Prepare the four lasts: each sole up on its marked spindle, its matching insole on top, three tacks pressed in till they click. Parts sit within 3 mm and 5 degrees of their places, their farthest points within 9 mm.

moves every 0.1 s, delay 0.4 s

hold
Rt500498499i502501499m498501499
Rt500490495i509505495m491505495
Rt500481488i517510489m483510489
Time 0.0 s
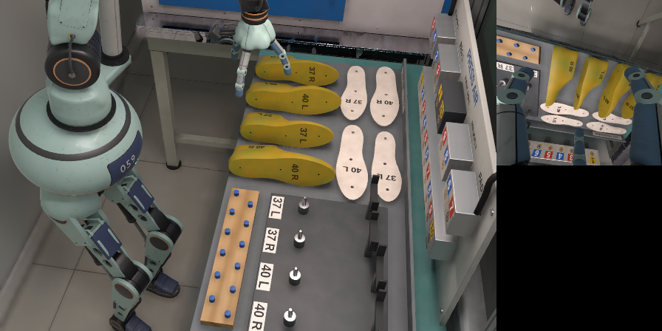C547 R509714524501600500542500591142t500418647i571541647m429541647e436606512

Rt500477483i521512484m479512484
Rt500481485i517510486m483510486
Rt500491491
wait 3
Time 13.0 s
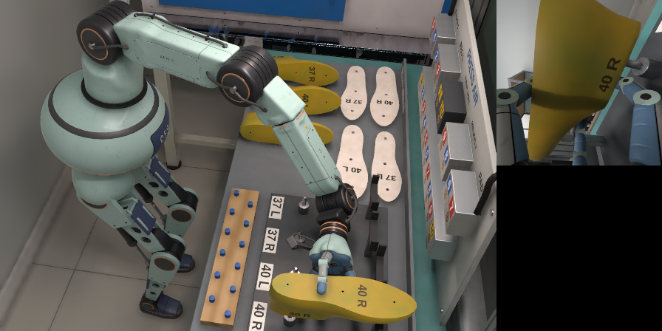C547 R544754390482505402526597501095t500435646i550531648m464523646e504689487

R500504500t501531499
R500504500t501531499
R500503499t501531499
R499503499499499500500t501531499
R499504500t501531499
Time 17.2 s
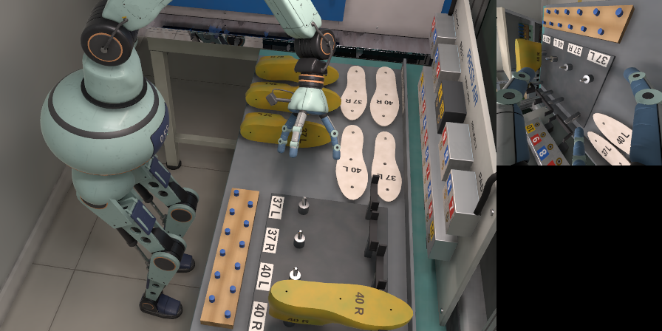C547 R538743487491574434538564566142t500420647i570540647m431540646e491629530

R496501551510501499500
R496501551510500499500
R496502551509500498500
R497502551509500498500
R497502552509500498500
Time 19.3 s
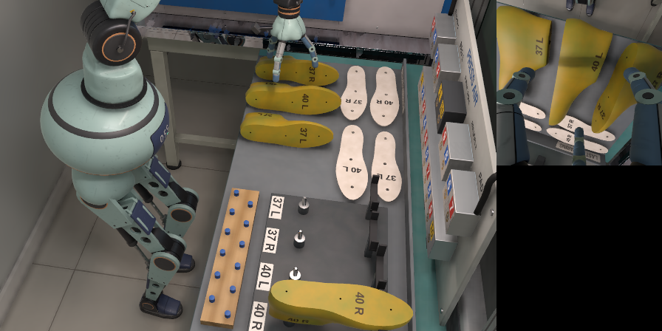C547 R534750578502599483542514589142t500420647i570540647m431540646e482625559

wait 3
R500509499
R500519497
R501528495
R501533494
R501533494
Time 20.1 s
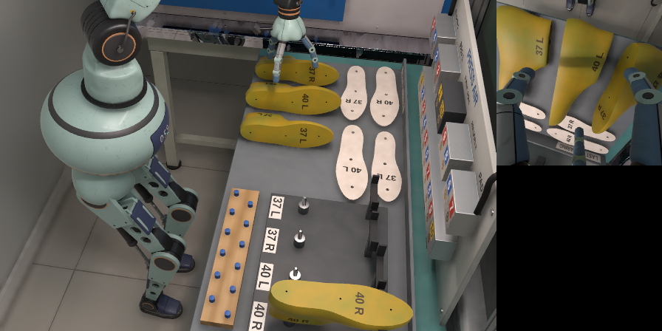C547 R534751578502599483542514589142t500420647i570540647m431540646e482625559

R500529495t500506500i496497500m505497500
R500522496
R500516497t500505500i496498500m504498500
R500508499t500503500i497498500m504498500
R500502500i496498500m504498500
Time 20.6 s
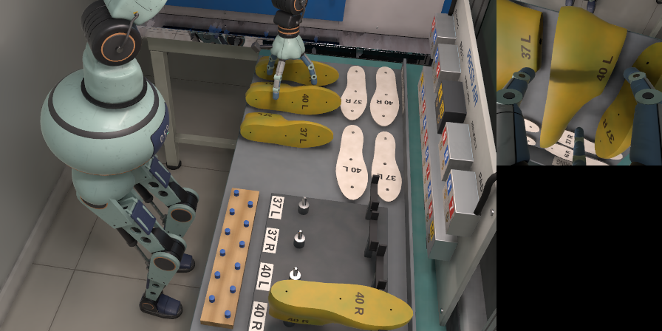C547 R534766575501599483542515589142t500420647i570540647m431540646e490633561

Rt500502500m504498500
Rt500502500i497498500m504498500
Rt500503500i501500500m504498500
Rt500503500m504498500
Rt500503500m504498500
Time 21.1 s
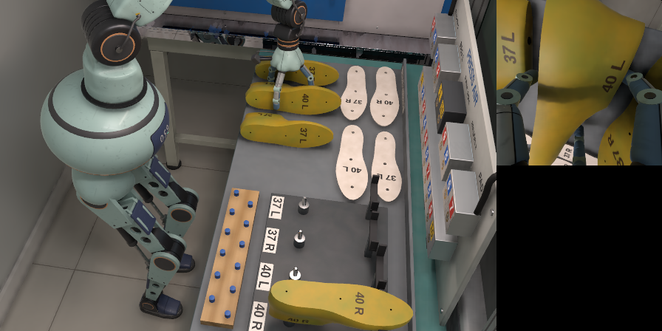C547 R534773574502599483542515589128t500428647i563536647m438536647e494638562

Rt500503500m504498500
Rt500503500m504497500
Rt500498500m504497500
Rm504497500
Rm504498500
Rt500501500m501500500
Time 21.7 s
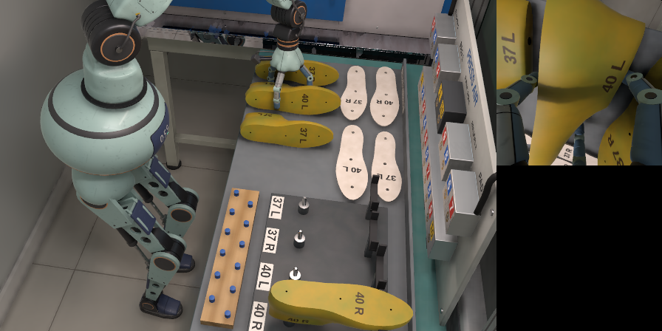C547 R534773574502599483542515589118t500434647i563536647m446531647e494638562

Rt500508501i491495502m508495501
Rt500519500i477487502m521488498
Rt500527499i465480500m532481494
Rt500527498i466479498m529481493
Rt500532496i469476495m522480492
Rt500533496i474474495m516480494
Rt500531496i476472495
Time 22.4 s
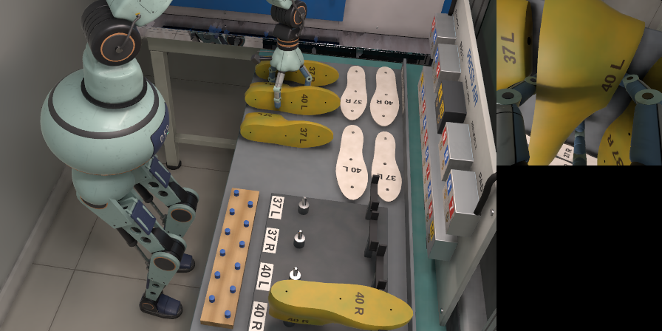C547 R534773574502599483542515589101t500438647i555534648m459527647e494638562

Rt500530497m516479494
Ri477470495m515478493
R500498500
R500492501i479470495m514479494
R500483503
R500470505i480471496m513480495
R499458505499500500500
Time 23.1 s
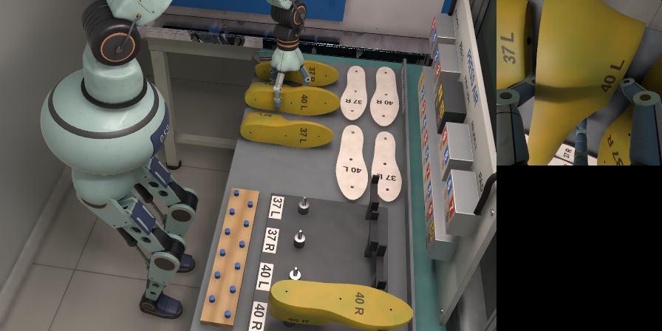C547 R534773574502599483542515589093t500437646i549534648m466525646e494638562

R500454495496500501500i481470496m511480495
R502457482493500502500
R505470466490500503500i482470496m510479495
R506483456487500503500
R505489452486500503500i483470496m508479495
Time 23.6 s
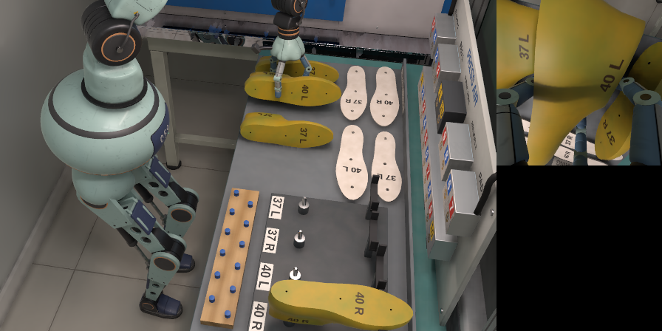C547 R534762576502599483542514590094t500436646i550533648m466524646e488631560

R505490451486500502500
R505491450486500502500i483469496m507479495
R505491449485501503500
R505490450485501503500i483470496m506478495
R505490451485500503500
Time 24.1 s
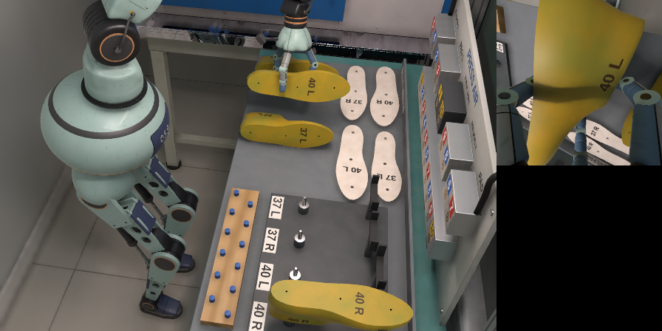C547 R536748556497594466541532585094t500436646i550532648m466523646e484626554

R505491451485500503500i483471496m505477495
R505491450485500502500
R506492450486500502500
R505492450486500503500
R505494449486500503500
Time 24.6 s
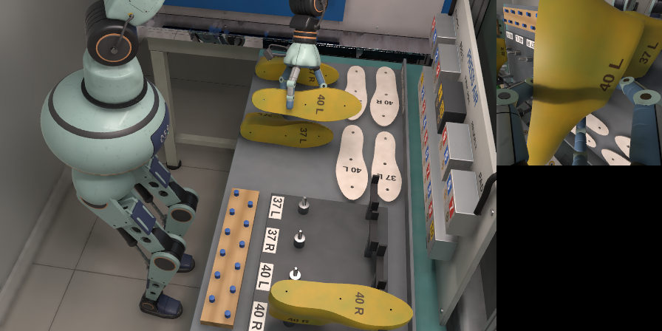C547 R538744528492582444539554574094t500436646i550532648m466523646e488627548

R505495449486500502500
R505497449486500502500
R505499449487500502500m504476495
R506501449487500502500
R505502450488499502500
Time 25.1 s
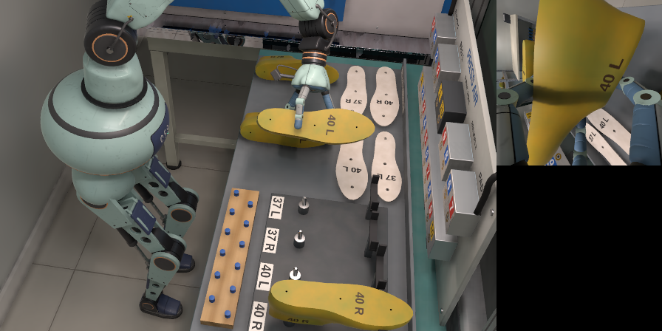C547 R541740500487566426536573558094t500436646i550532648m466523646e494632540

R505504449488499502500
R505505448488500502500
R505505449488500502500
R505505449488500502500
R505506449488500502500
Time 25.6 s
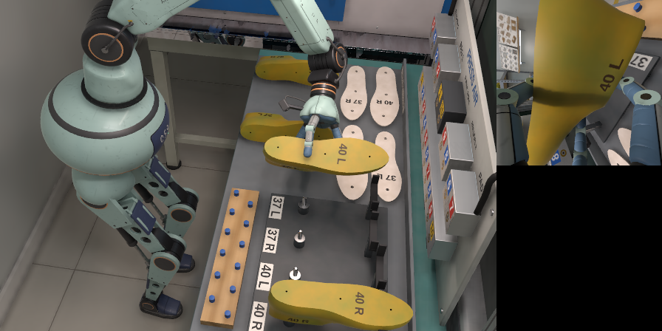C547 R544739472484547413533586540094t500436646i550532648m466523646e501641530

R504506449489499502500
R505506449489499502500
R505505451489499502500
R504507456490499502500
R502509465493500501500
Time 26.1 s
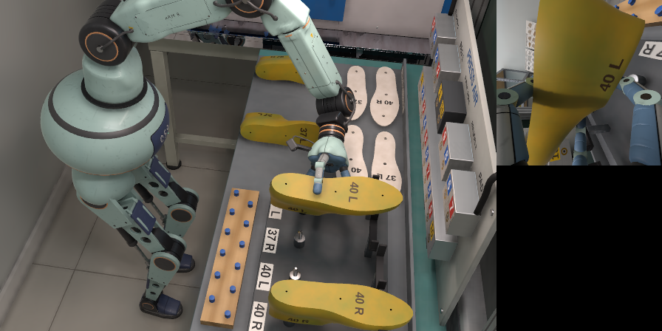C547 R546742443482527405529594521094t500436646i550532648m466523646e507656516

R500513476496500500500t501533498i482471496m503477495
R500514487498499500500
R500510495
hold
hold
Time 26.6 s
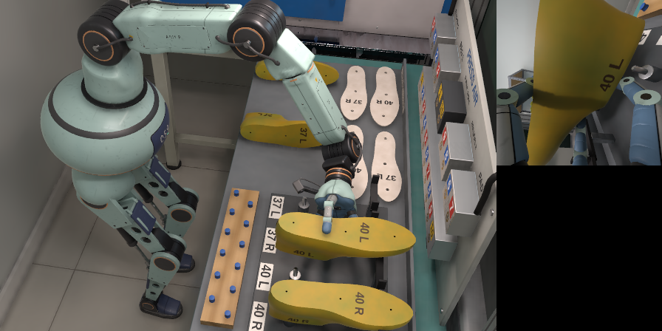C547 R548745418481509402524597504094t500436646i550532648m466523646e509673502

hold
hold
hold
hold
hold
hold
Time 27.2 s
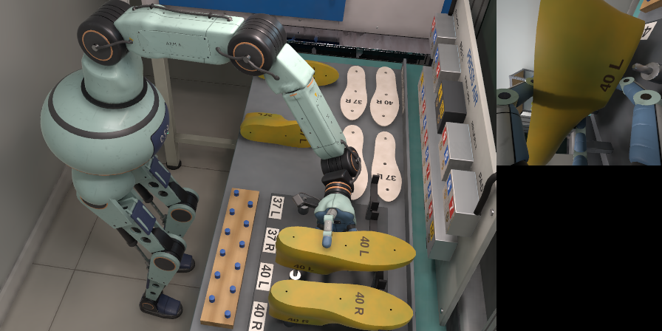C547 R548750415481508402524597503094t500436646i550532648m466523646e509678500

R499498501
hold
hold
Rt501533498i481471496m502477496
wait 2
R500500501
R500502501499500499500
R501503501499499499500
R501504500
R500504500499499500500
R500503500
R500503501
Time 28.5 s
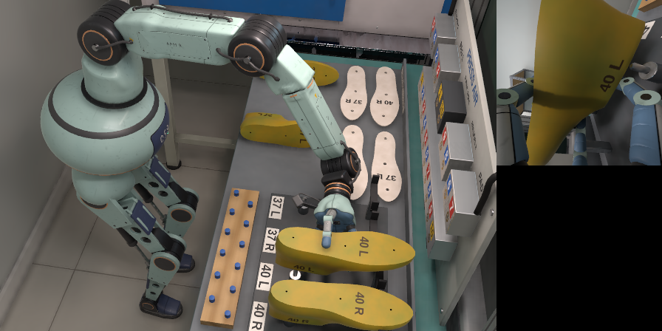C547 R548751415482507402525597502094t500436646i550533648m465523646e510679500

R500503501
R500504501
R500504500t501533498i481470496m502477496
R499504500t501533498
R499503500t501533498
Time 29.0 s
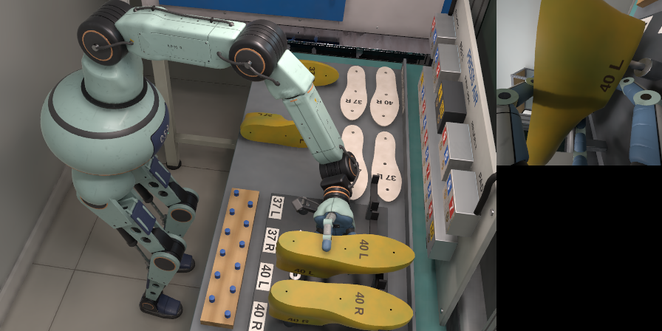C547 R548754415483506402525597502094t500436646i550533648m465523646e510682500

R500503500t501533498
R500503500t501533498
R500504501t501533498
R499504501t501533498
R499504500t501533498
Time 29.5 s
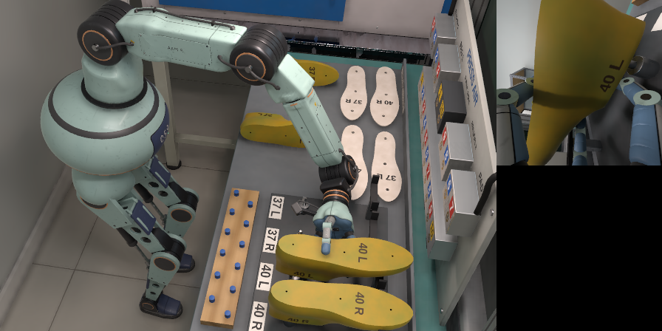C547 R548756415483506402524597502094t500436646i550533648m465523646e510685500

R500503500t501533498
R500503500t501533498
R500503500t501533498
Rt501533498
Rt501534498
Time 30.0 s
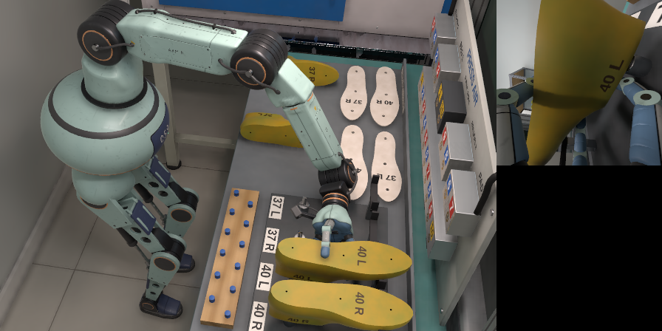C547 R548759415483506402524597502094t500436646i550533648m465523646e511687500

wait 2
R501502500t501518501i489487500m503491499
R502502500t500501500i501500500m501500500
R502502500t500498500i502501500m498501500
R502501502t500497500i504502500m496502500
R502500510502500499500t500494500i510505500m484508500
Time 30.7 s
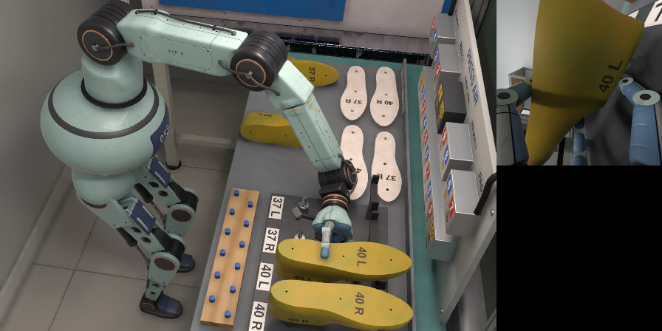C547 R548760415483506402524597502094t500435646i548532648m464521646e511689500

R502497519505500499500t500492500i514506499m476513500
R502490525508500498500t500495501i509502499
R501482528511500498500t500503501i502499499
R499472529513500498500t500506501i499498499
R497463529515501498500t500501500i503501499m495503500
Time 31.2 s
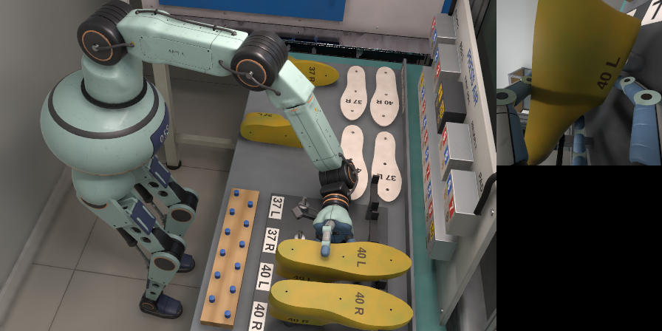C547 R549761416483508402525597503105t500428646i553534648m459524647e511688501

R497461533516501497500t500494500i509504499m491505500
R496466538515501497500t500492500i508504500
R496478546513501498500t500495500
R496490551511501498500
R497498553510500498500
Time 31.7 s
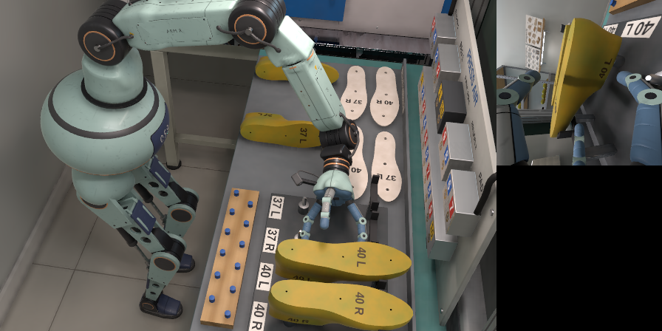C547 R549750432484529405528593523127t500428647i561536647m439536646e509664509

R497500553509500498500
R496501554509501499500
R496501553509501499500
R497501553509500498500
R497501554509500498500
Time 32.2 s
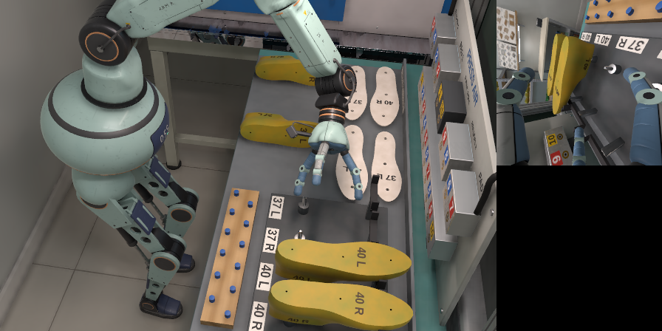C547 R547740457487550414533584544142t500420646i569540647m431540646e501643522

R496501554509501498500
R497501554509501498500
R497502553509500499500
R497502553509500498500
R496501553509500498500
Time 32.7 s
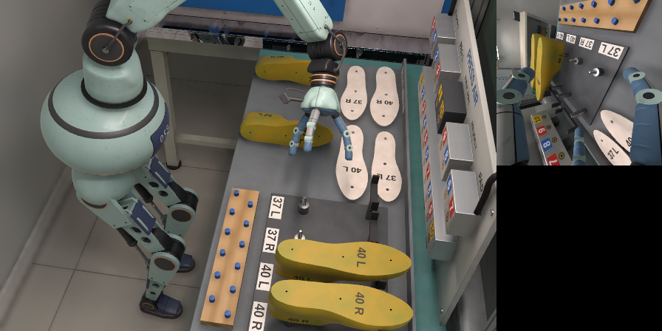C547 R545741487489564424536574557142t500420646i569540647m431540646e496635534

R496501553509500498500
R497501554509500498500
R497502553509500499500
R497502552509500499500
R497502553509500498500
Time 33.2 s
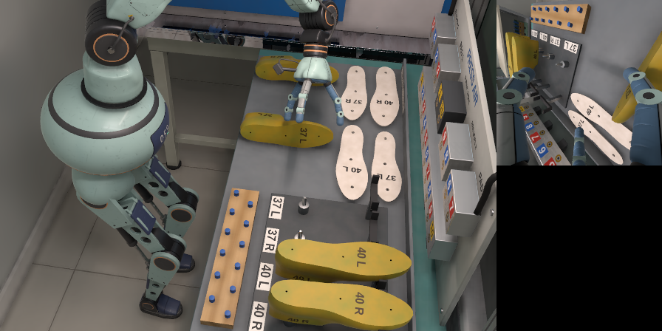C547 R544742516492575435538563568142t500420646i569540647m431540646e492631545

R496502554509501498500
R496502553509500498500
R497501552509500498500
R497501552509500498500
R497502553510500498500
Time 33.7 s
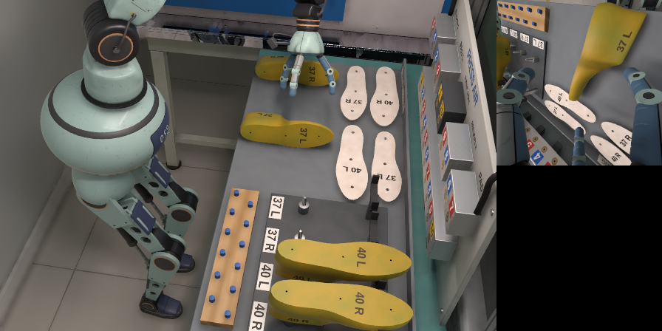C547 R542743546495585448540550577142t500420646i569540647m431540646e488629555

R497502553510500498500
R497502553509500498500
R497503552509500498500
R499507549510500498500
R501510545510500498500
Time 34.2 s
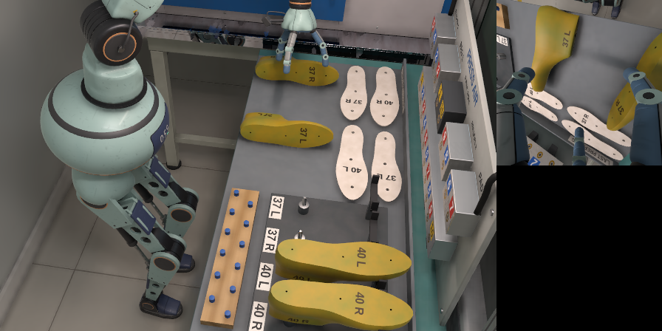C547 R540744576499593462542534584142t500420646i569540647m431540646e485630564

R503511535509500498500
R504510524507500498500
R502507512504499499500
hold
R500500500501500500500
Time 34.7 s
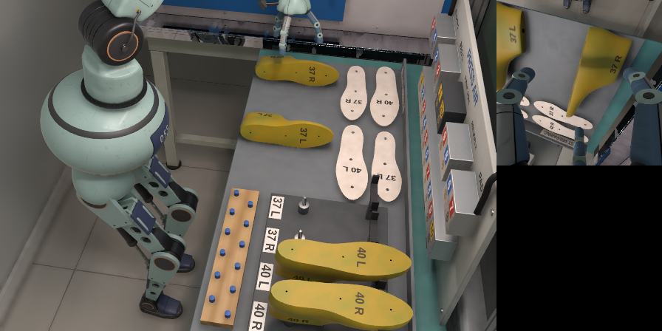C547 R539747604503598479543518588142t500420646i569540647m431540646e485634574

hold
hold
hold
hold
R501500499
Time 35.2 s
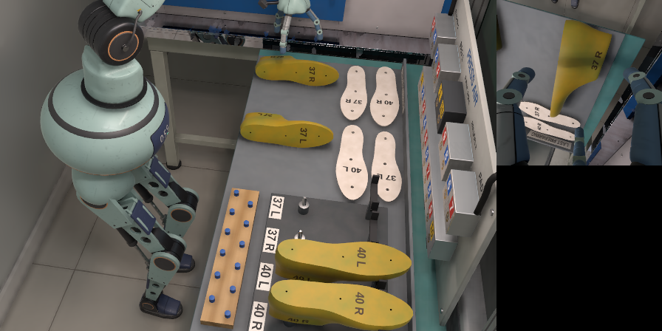C547 R540750611504599485543512590142t500420646i569540647m431540646e485636576

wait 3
R500509498
R500519496
R501529495
R501535495
R501534495
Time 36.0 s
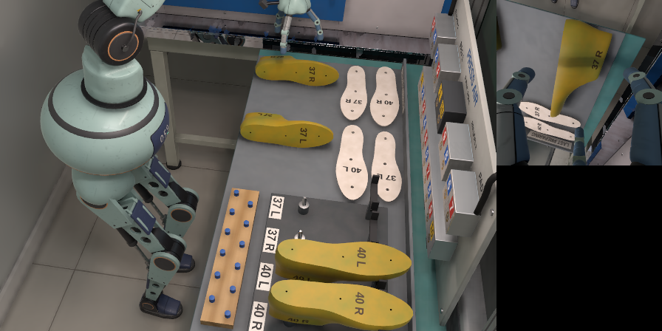C547 R541750611504599485543511590142t500420646i569540647m431540646e486636575

R502529495t500506500i496498500m505497500
R501523496
R500516498t500505500i496498500m504497500
R500508499t500503500i496498500m504497500
Ri496498500m504497500
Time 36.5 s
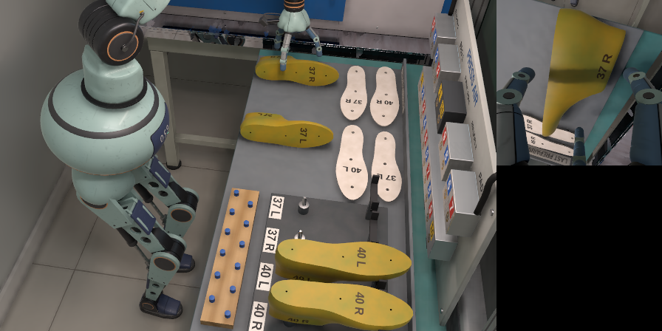C547 R541765608504599485543512590142t500420646i569540647m431540646e491644578

R500500500t500502500i497498500m504498500
Rt500503500i497498500m504498500
Rt500503500i497498500m504498500
Rt500503500i500499500m505498500
Rt500503500i501501500m505498500
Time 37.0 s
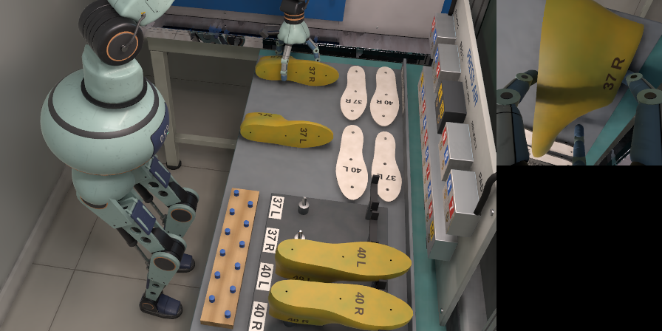C547 R542773607504599485543512590126t500428647i562536647m439535647e493648579

Rt500503500m505497500
Rt500503500i501500500m504497500
Rt500503500m504497500
Rt500503500m505497500
Rt500503500m505497500
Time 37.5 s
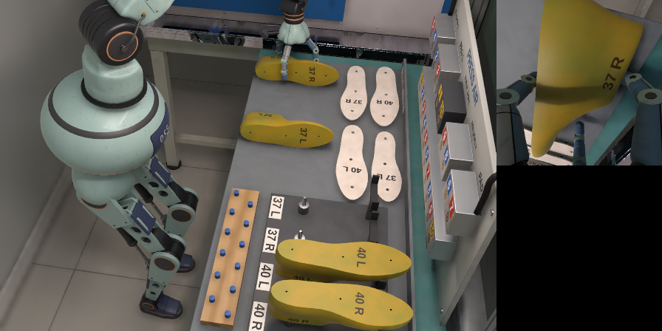C547 R541773607504599485543512590118t500433647i561535647m446532647e493648579

Rt500498500m505497500
Rt500497500m505497500
Rm505497500
Rm505497500
Rm505498500
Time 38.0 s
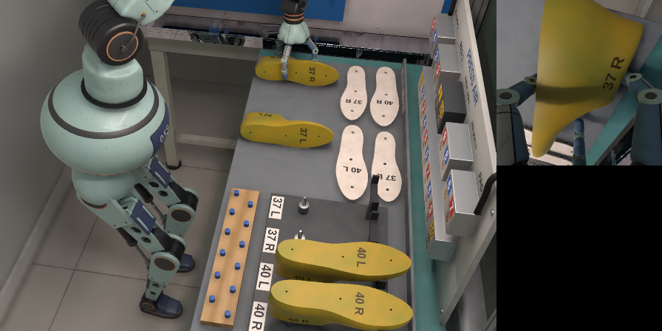C547 R541773607504599485543512590110t500437647i561535647m452527646e493648579

Rm504498500
Rm504498500
Rm504497500
Rm504497500
Rm504497500
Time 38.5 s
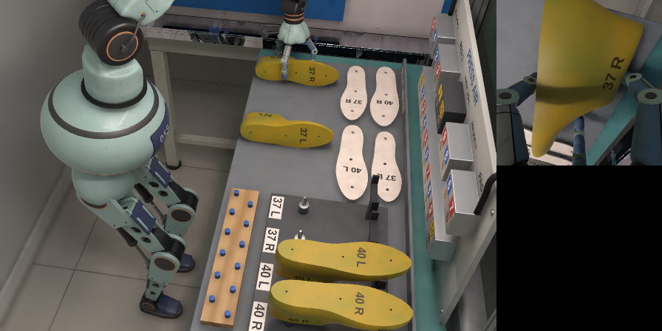C547 R541773607504599485543512590107t500434647i561535647m459524646e493648579

Rm504498500
Rm504498500
Rm504498500
Rm504498500
Rm504498500
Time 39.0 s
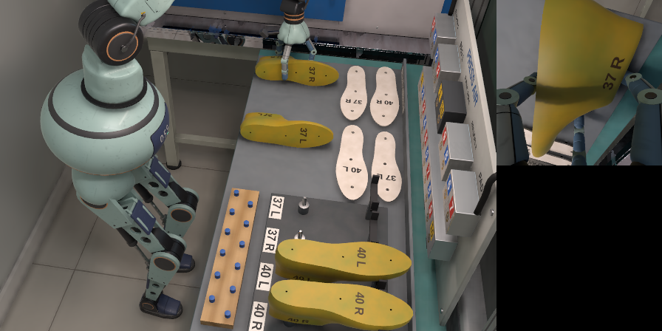C547 R541773607504599485543512590103t500434647i561535647m465520647e493648579

Rm504498500
Rm504498500
Rm504498500
Rm504497500
Rm504497500
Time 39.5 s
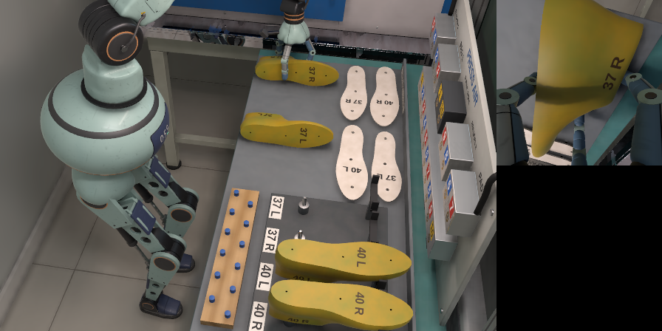C547 R541773607504599485543512590098t500433647i561535647m470517647e493648579

Rt500505500i499500500m501499500
Rt500518500i486492502m512493495
Rt500528498i472484501m523487488
Rt500533496i463478498m530482482
R500498500i468478498
R499492501i474476498m525481483
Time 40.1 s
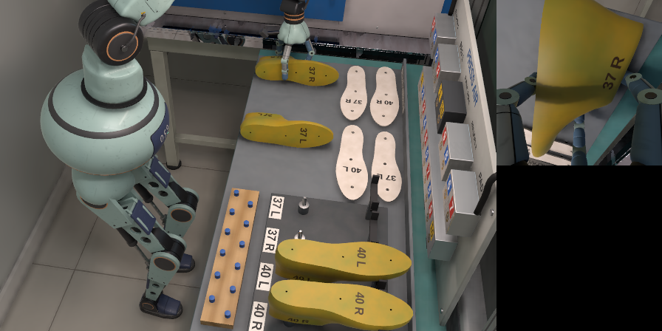C547 R542773607504599485543511590094t500434647i561535647m475515647e493648579

R499483502t500531496m520479485
R499469504t500530497m517478487
R499457504499499500500
R500453492496500501500i476476498m516477487
R501458476492500502500
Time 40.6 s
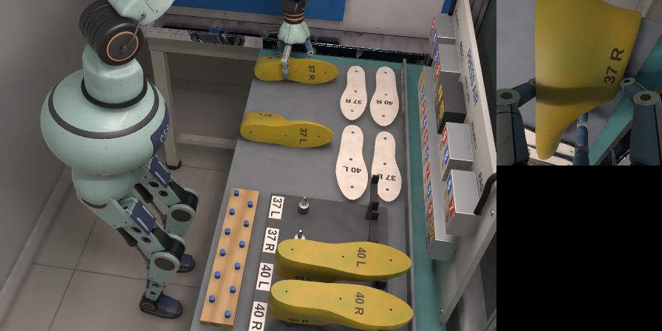C547 R541772607504599485543512590080t500440646i551534648m484516644e493647579

R503472461489500503500i478477498m515477487
R504485453487501503500
R504490449486501503500
R504491448486501504500i479477498m514476488
R504491448486501504500
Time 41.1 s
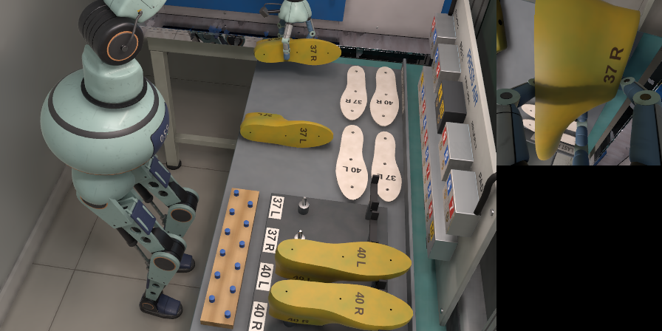C547 R541752603504598480542517589080t500440646i551533648m484515644e487636574

R504491448486501503500
R504491448486500503500i481477498m513476488
R504491448486500503500
R505491448486501503500i482478498m512475488
R505492449486501503500
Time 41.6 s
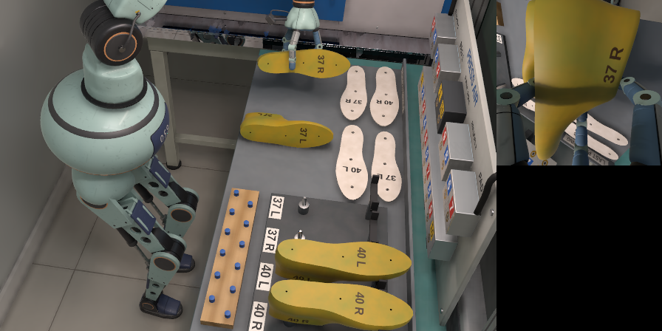C547 R543746575497591458542539582080t500440646i551533648m483515645e489634566

R504493449486501503500
R504493448485500503500i483478499m511474489
R504494447486500503500
R504496448487501503500i484478499m510474489
R504497448487501503500
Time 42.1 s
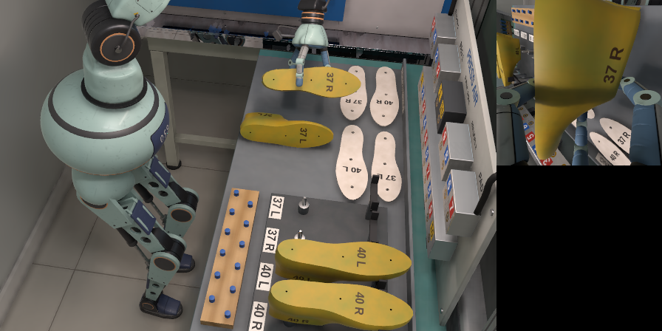C547 R545742546492577437540560569080t500440646i551533648m483515645e492635559

R504499448487500503500
R504501447487500503500i485477499
R504502446488500502500
R504504447488500502500
R504505446488501503500i486476498
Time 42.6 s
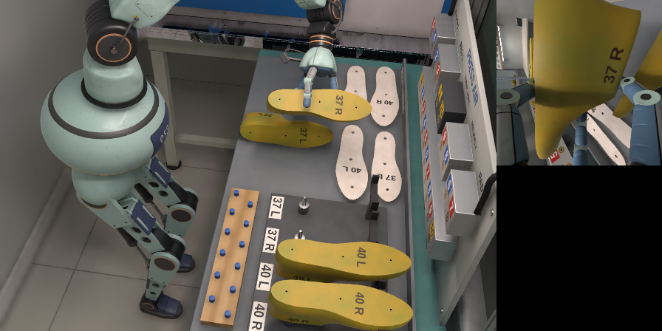C547 R547739517487559420537577551080t500440646i551533648m483515645e498639551

R504506446488500503500
R504506447489500502500
R504505448489500502500
R504505446489500502500i486476499m509475490
R504506447489500502500
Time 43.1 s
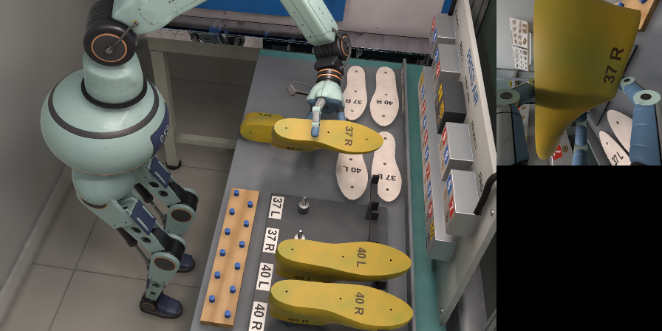C547 R549740487484540410534588533080t500440646i552533648m483515645e505648539

R504507448489500503500
R503508453490500502500
R502509461492500502500
R501513475
R499515487498499500500
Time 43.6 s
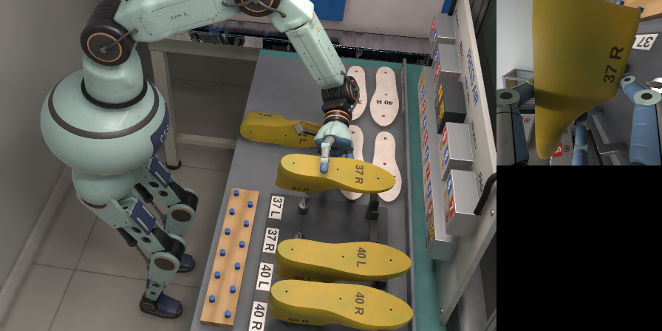C547 R551742458482520404530594514080t500440646i552533648m483515645e511661525

R499510495
hold
R500499500
hold
hold
